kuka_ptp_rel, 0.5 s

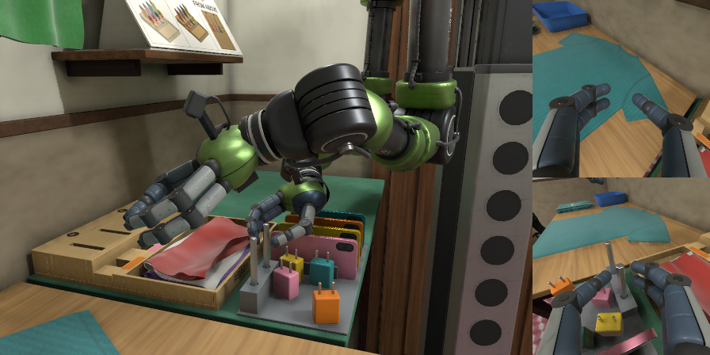R joints -57 -3 87 74 -44 20, 317 296 94, 48 81 -34, 86 -51 0, 26, tips 0 -22 146, 12 21 147, -12 21 147. L joints 60 -13 120 63 -80 44, 427 517 200, 73 47 -50, 54 -84 0, 30, tips 0 24 146, 12 -23 147, -12 -23 147. Torso joints 678. Base. Camera 251 914 350, 10 -96 -25, -99 -11 -1

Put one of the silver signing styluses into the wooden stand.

R: GRIP(8.9)
R: SET_thumb({thumb_x 0.0, thumb_y 10.9, thumb_z 0.0})
R: SET_index({index_x 0.0, index_y -8.1, index_z 0.0})
R: SET_middle({middle_x 0.0, middle_y -9.8, middle_z 0.0})
L: GRIP(29.9)
